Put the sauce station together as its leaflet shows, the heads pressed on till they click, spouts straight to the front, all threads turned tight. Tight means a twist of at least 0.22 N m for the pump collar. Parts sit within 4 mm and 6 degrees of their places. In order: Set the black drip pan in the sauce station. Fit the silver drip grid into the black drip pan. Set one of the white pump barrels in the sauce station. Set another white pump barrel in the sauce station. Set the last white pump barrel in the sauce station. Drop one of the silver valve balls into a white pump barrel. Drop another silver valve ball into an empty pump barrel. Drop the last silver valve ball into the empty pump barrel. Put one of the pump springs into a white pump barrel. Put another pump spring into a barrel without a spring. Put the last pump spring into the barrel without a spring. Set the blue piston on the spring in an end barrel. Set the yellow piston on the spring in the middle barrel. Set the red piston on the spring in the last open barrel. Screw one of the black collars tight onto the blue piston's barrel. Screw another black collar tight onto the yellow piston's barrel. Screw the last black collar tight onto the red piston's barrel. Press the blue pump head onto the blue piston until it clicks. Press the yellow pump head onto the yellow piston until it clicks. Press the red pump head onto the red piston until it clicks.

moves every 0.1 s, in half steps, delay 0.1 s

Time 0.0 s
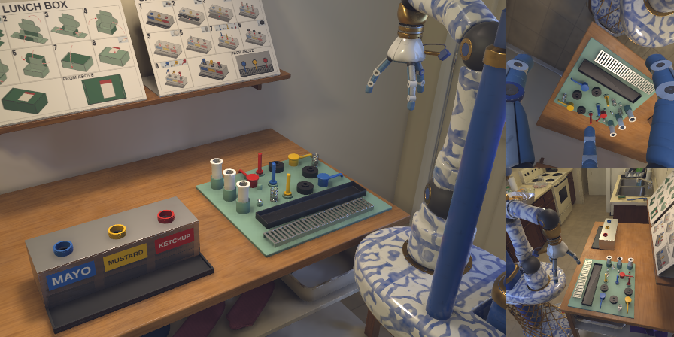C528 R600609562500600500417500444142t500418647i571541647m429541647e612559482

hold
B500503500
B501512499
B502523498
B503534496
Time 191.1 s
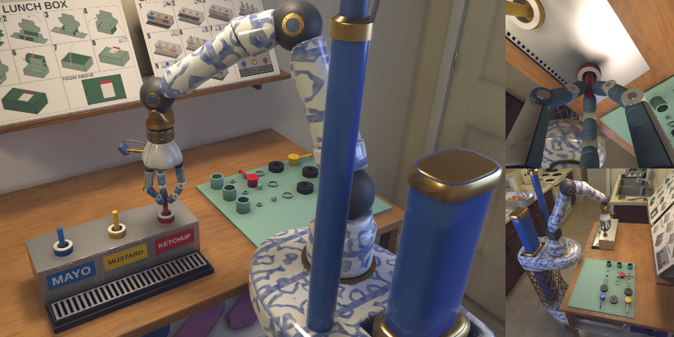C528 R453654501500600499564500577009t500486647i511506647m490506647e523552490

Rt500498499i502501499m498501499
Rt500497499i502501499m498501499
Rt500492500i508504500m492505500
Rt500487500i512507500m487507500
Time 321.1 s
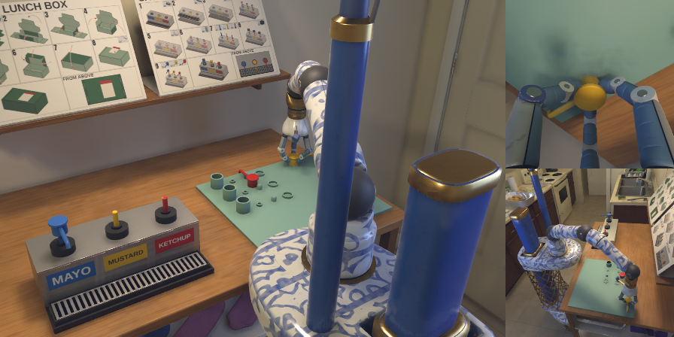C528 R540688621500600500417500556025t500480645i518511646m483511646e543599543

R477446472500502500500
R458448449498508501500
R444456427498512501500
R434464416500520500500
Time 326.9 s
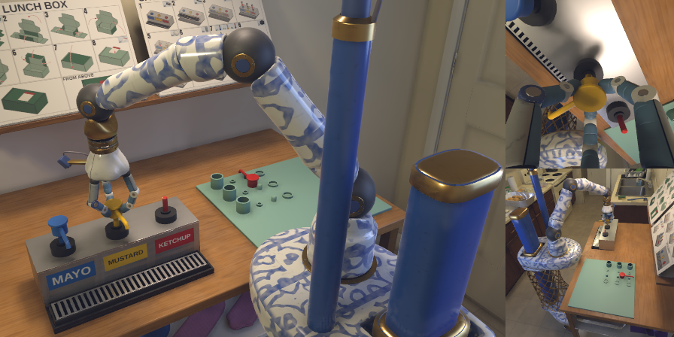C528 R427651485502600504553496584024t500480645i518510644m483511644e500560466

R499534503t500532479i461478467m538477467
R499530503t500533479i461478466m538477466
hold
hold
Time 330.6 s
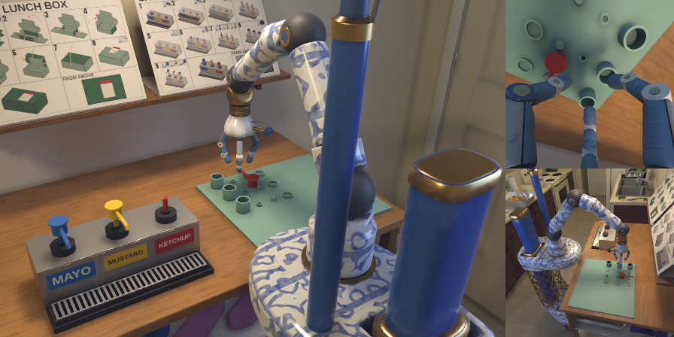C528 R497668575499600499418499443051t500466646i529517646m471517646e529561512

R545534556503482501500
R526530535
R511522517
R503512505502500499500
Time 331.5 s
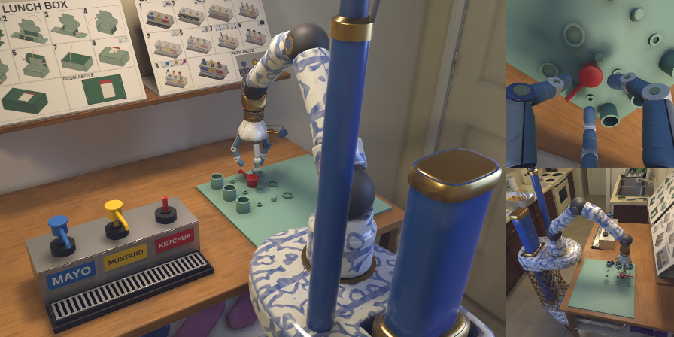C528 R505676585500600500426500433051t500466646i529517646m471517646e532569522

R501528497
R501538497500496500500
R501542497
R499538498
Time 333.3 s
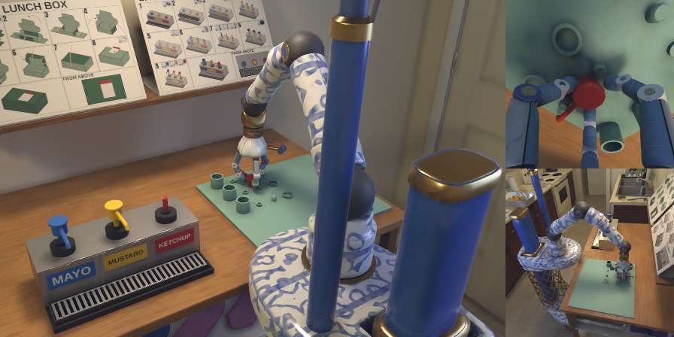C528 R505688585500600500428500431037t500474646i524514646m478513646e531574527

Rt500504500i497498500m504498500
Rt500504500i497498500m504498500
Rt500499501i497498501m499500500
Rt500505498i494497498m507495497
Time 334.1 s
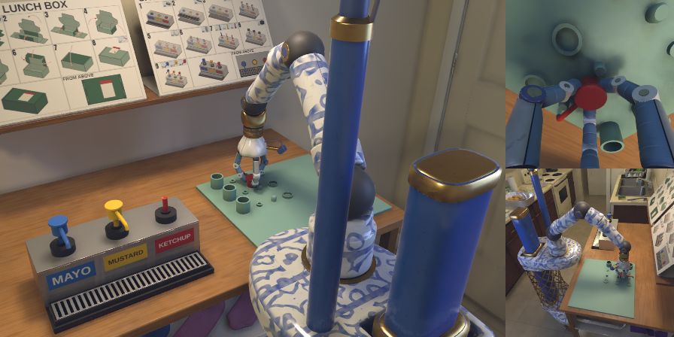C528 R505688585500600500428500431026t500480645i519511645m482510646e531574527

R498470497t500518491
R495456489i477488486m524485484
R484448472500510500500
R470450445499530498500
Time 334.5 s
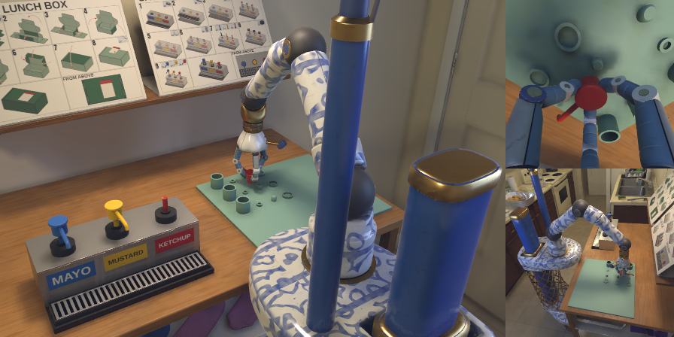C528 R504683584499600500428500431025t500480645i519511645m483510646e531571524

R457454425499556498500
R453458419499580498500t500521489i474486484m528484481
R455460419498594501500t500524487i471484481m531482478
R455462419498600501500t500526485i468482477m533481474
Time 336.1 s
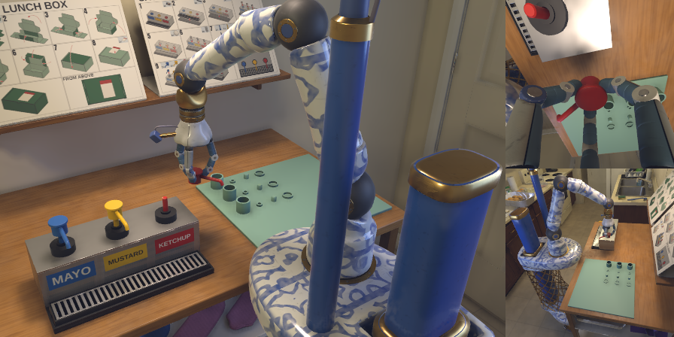C528 R467649520500600500526500597025t500481645i519511645m483510646e524548476

R458464422498572501500
R461474432500544500500
R469490451500520500500
R484506472497508499500
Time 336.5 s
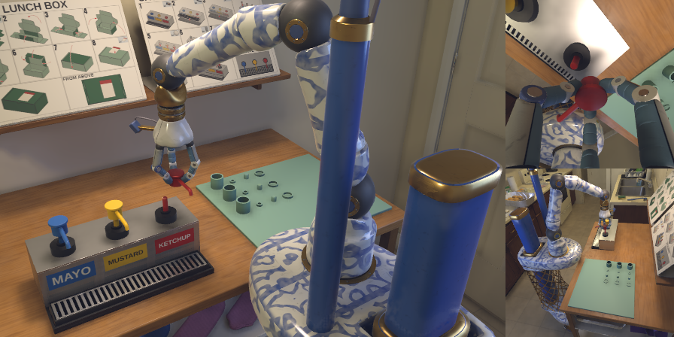C528 R458641504500600501570499571025t500481645i519511645m483510646e525547470

R495512489t500520490i473486483m528483481
R499506498t500517492i477488487m524485485
Ri477488486m524485484
hold
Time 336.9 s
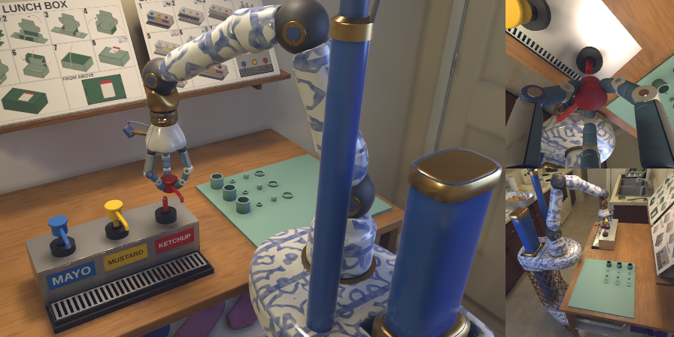C528 R456643500500600500573500568025t500480645i519511645m482510646e524548469

hold
R493506500503496498500
R487512502504492495500e473510492
R484520501504492495500
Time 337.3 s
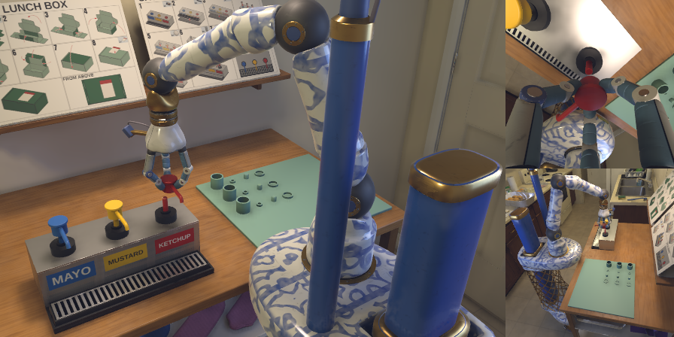C528 R455643500501600500572499569025t500480645i519511645m482510646e523548469

R486524500504494495500
R494524502
R498520501
R500518500
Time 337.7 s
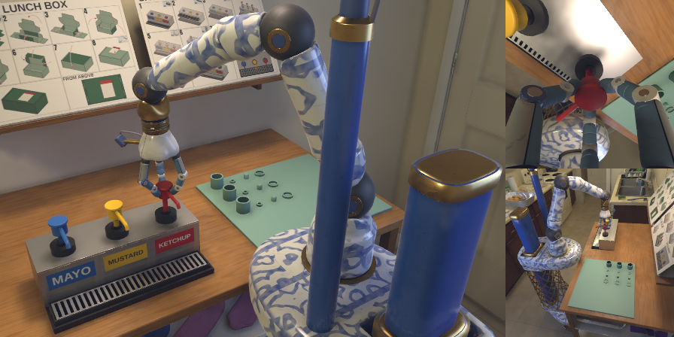C528 R453648501505600503569495572025t500480645i519511645m482510646e517550468

R500514500
R500512500t500521489i474486484m528484481
Rt500524487i472484481m531483478
Rt500526485i469483478m534481474
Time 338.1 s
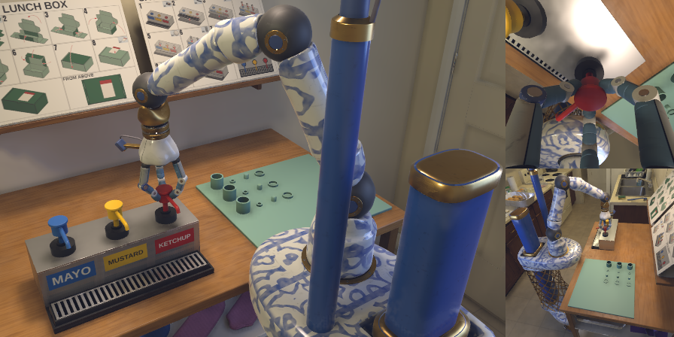C528 R452650500504600503569495572025t500480645i518511645m482510646e516551468

hold
R501508502
R501518502
R502526499
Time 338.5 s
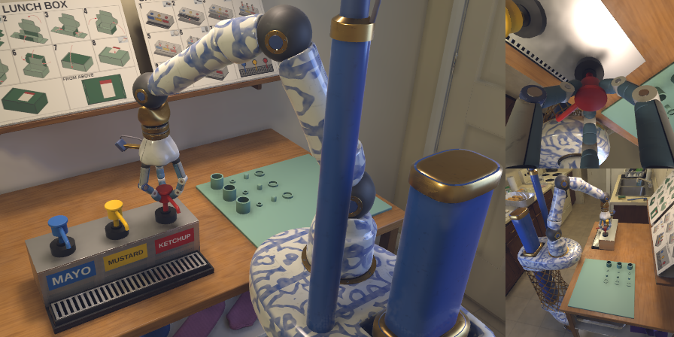C528 R452650501504600503569495572025t500481645i518511645m482510646e516551468

R502526499
hold
hold
R500508500t500513494i483490491m519489490
R500502500t500500501i499500500m501500500
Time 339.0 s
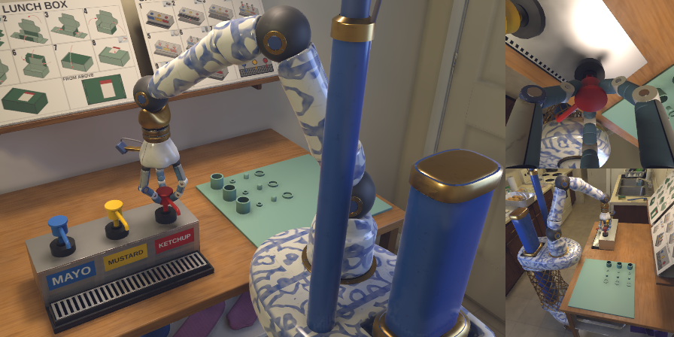C528 R452652500504600503569495572025t500481645i518511644m482510645e515551468

R500502500t500499500i500501500m499500500
R500502500t500499500i501500500m499500500
Rt500499499i501500500m499500500
R500500500t500498500i502501500m499501500
R502492499t500490501i508505501m491505500
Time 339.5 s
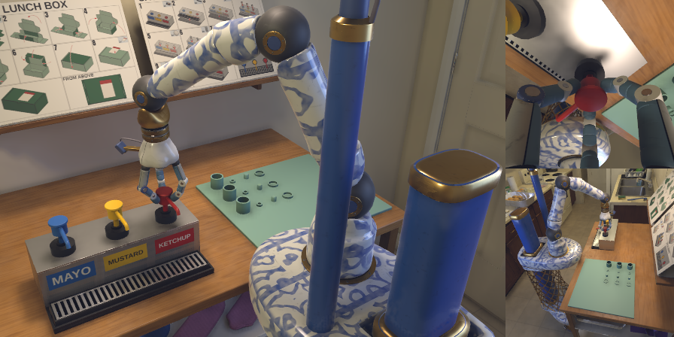C528 R452652500504600503569495572030t500478645i521512645m480512646e515551468

R500482500t500483501i514508501m485509500
R501466502t500481501i517509501m483510500
R503454501t500484500i514508501m486508500
R517450493
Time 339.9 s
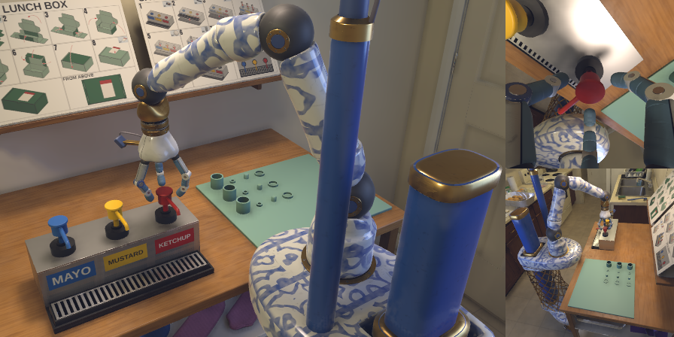C528 R452646500504600503569495572066t500459646i536521646m464521646e517550468

R536456485t500495500
R558460478
R576464473
R585466469
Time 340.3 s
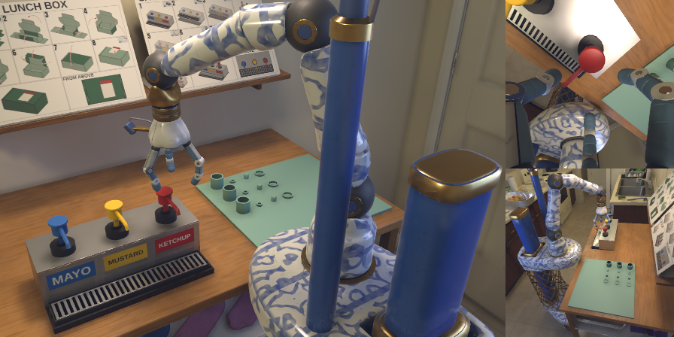C528 R461637497504600503569495572079t500452646i541524647m459524646e528546467

R585468469
R576472473
R562476478
R543484485501500497500
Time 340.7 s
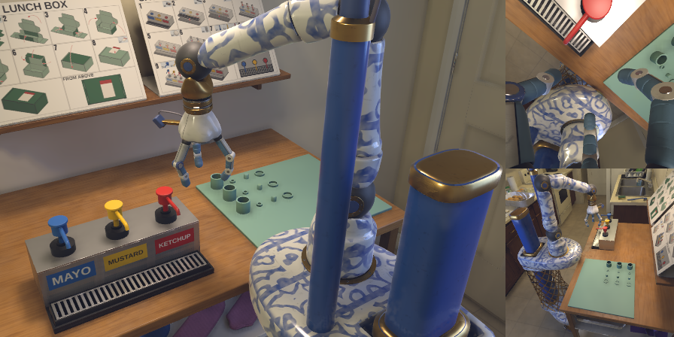C528 R478631491503600503569496572079t500452646i541524647m459524646e548543467

R525490490
R511496495
hold
hold
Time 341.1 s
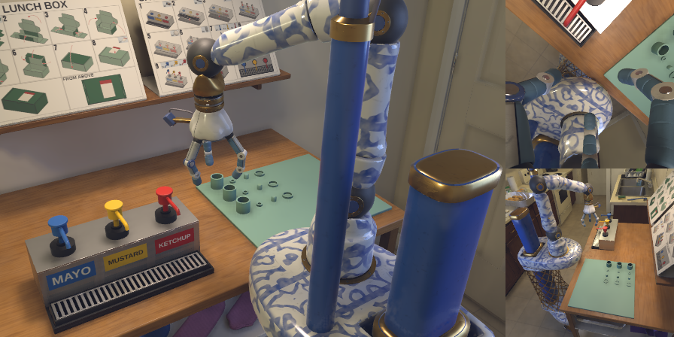C528 R483629489504600503569495572079t500452646i541524647m459524646e556543467

hold
hold
hold
hold
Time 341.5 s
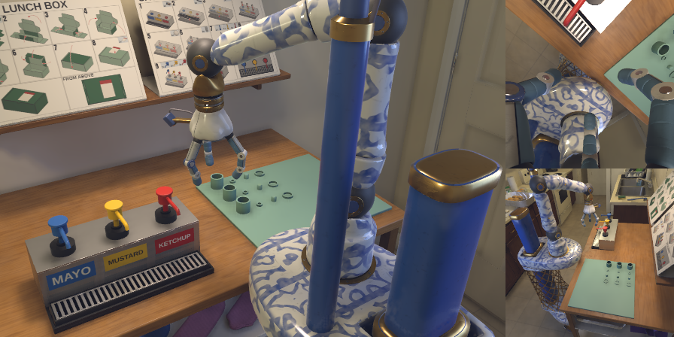C528 R483629489504600503569495572079t500452646i541524647m459524646e555543467

hold
hold
hold
hold
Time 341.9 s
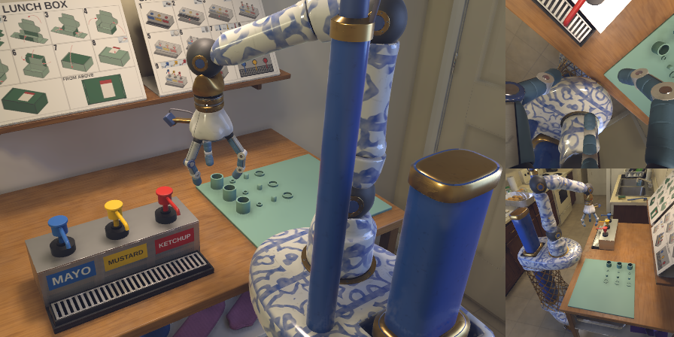C528 R483629489504600503569495572079t500452646i541524647m459524646e555543467

done
